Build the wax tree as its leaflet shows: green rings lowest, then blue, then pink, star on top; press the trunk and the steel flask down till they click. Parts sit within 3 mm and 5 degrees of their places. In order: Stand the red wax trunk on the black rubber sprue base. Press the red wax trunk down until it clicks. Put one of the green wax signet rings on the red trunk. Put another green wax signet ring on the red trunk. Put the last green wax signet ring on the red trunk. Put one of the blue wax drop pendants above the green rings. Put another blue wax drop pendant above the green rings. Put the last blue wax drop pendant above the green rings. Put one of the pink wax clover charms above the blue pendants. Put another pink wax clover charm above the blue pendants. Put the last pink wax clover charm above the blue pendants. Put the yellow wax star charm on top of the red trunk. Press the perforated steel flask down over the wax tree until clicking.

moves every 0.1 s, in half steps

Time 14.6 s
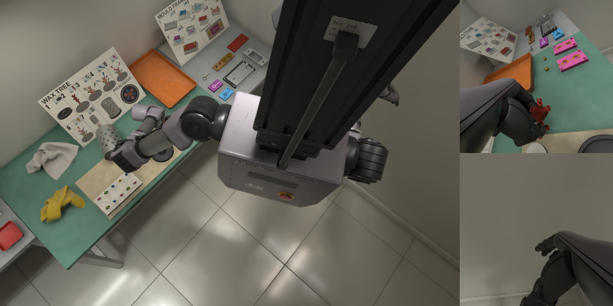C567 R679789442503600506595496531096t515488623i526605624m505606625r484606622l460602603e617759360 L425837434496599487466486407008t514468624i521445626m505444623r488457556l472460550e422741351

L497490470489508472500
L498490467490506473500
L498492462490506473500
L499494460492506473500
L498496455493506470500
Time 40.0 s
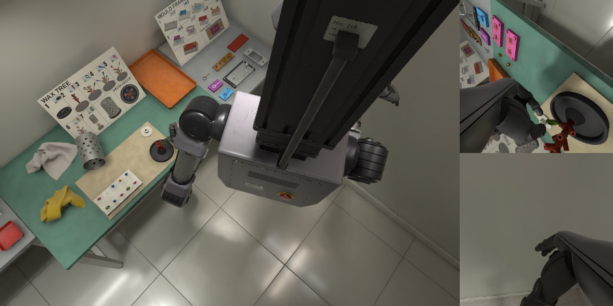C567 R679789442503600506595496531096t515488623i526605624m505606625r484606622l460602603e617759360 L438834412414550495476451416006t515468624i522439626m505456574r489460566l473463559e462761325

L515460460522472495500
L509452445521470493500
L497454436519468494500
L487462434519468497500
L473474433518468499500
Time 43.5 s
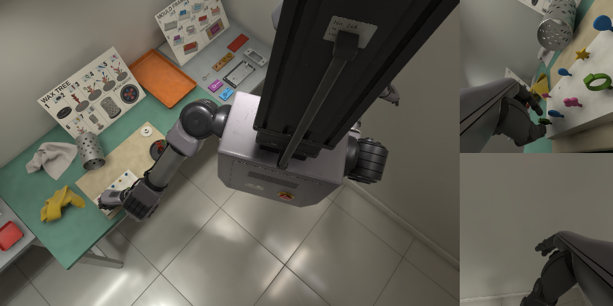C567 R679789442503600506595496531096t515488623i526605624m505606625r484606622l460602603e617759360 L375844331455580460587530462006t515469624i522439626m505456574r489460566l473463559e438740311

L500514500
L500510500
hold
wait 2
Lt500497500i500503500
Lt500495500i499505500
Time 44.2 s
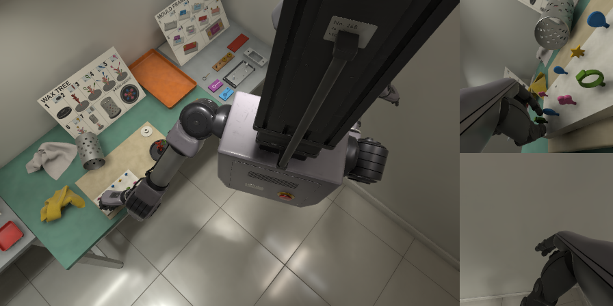C567 R678789442503600506595496531096t515488623i526605624m505606625r484606622l460602603e617759360 L375846331455580460587530462006t515468624i522439626m505456574r489460566l473463559e439742312

hold
Lt500496500i499505500
Lt500496500i499505500
Lt500496500i499506500
Lt500496500
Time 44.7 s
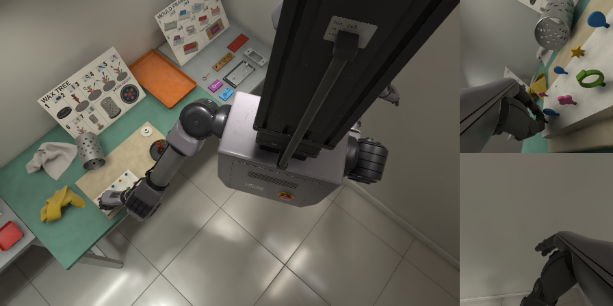C567 R679789442503600506595496531096t515488623i526605624m505606625r484606622l460602603e617759360 L375846331455580460587530462000t515461624i521448626m505456574r489460566l473463559e439742312

Lt500496500
L500496500t501499500i500504499
L500492500t501495498i499508497m500500498r500500498l500500498
L500486500m500500497r500500497
L500482500t501492498m500500497l500500497
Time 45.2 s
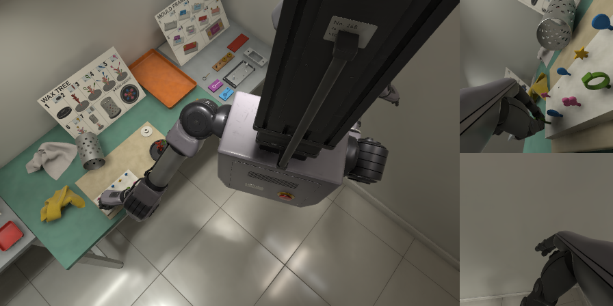C567 R679789442503600506595496531096t515488623i526605624m505606625r484606622l460602603e617759360 L375844331455580460587530462000t515461624i521451625m505456572r489460564l473463558e438740311

L500480500i499506498m500500497r500500497
L500478500t501493498m500500497r500500497l500500498
L501482502t501494498m500500497l500499498
L500490500i499507497m500500497r500499498
Lm500500497
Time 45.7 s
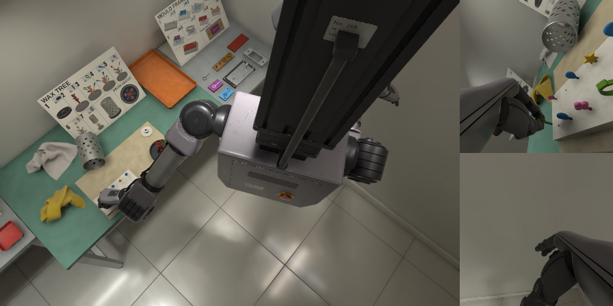C567 R678789442503600506595496531096t515488623i526605624m505606625r484606622l460602603e617759360 L375840331455580460587530462000t514460624i521451625m505456568r489459560l473462555e436736308

Lr500499499l500499499
Lr500499499
L501494506503502501500
L502482520508504507500
L506472533511508512500
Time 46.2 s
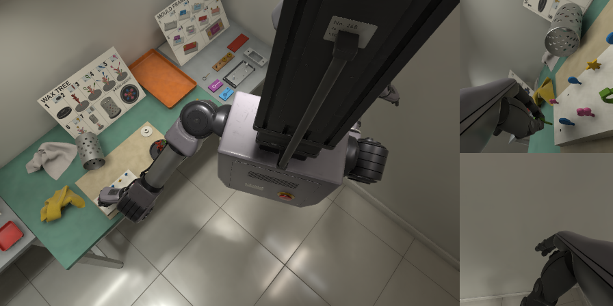C567 R678789442503600506595496531096t515488623i526605624m505606625r484606622l460602603e617759360 L375837334452580464586534461000t514460624i521451625m505456566r488458559l473461554e435735308

L513472545515510515500
L529480553519510515500
L546490559522512515500
L562498564524514514500
L573504567525514516500
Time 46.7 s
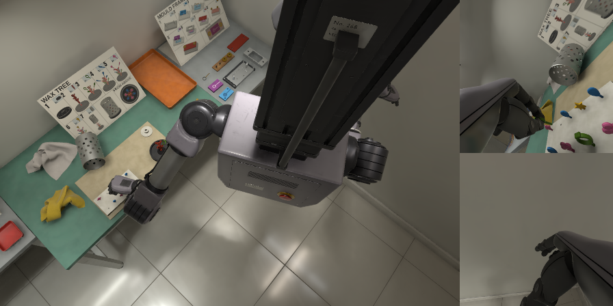C567 R679789442503600506595496531096t515488623i526605624m505606625r484606622l460602603e617759360 L385833350438577485576552460000t514460624i521451625m505456566r488458559l473461554e440738307

L577506570524514514500
L577506570524516514500
L578506572524518514500
L579506571523516513500
L581504570522516511500
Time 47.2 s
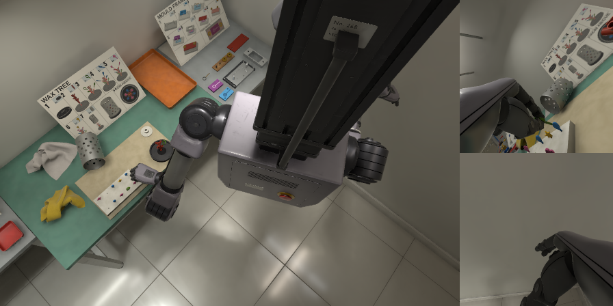C567 R679789442503600506595496531096t515488623i526605624m505606625r484606622l460602603e617759360 L403834367429570506564568463000t514460624i521451625m505456566r488458559l473461554e453750311

L580504568522516511500
L578506564522514511500
L579508566523514508500
L573506563521516509500
L562506555519516510500
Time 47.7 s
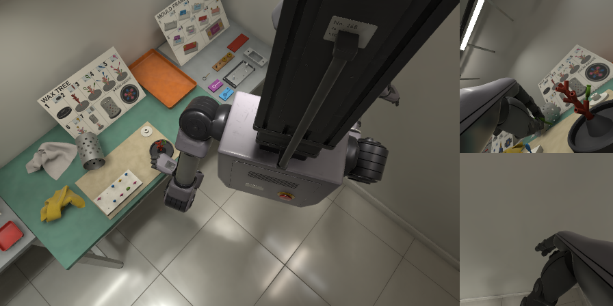C567 R679789442503600506595496531096t515488623i526605624m505606625r484606622l460602603e617759360 L425835387425558531551581470000t514460624i521451625m505456566r488458559l473461554e465760321

L550506546518514508500
L535506536515510506500
L519504522509508504500
L507502510505504502500
hold
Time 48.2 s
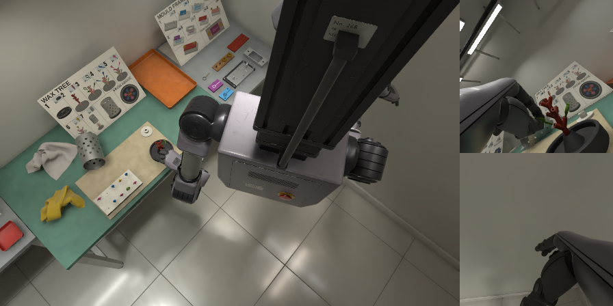C567 R678789442503600506595496531096t515488623i526605624m505606625r484606622l460602603e617759360 L432836394425551542545586475000t514460624i521451625m505456566r488458559l473461554e470764329

hold
L497502499501500497500
hold
L496504502501500497500
L497506506
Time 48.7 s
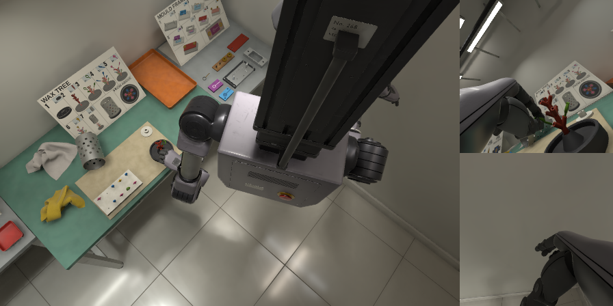C567 R679789442503600506595496531096t515488623i526605624m505606625r484606622l460602603e617759360 L431837394426553542547585476000t514460624i521451625m505456566r488458559l473461554e470764329

L498508508
L498508508
L498506508
L497506506
L497504504
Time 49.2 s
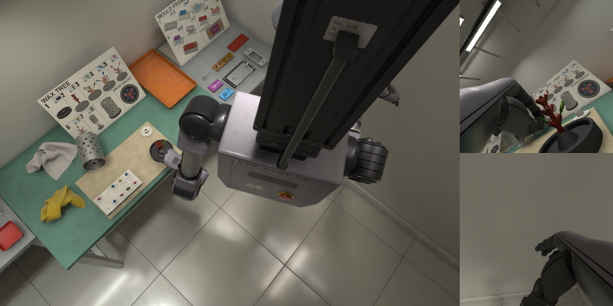C567 R679789442503600506595496531096t515488623i526605624m505606625r484606622l460602603e617759360 L431838396426553542547585476000t514460624i521451625m505456566r488458559l473461554e470765332

L499504503
hold
hold
hold
L500502500505500502500
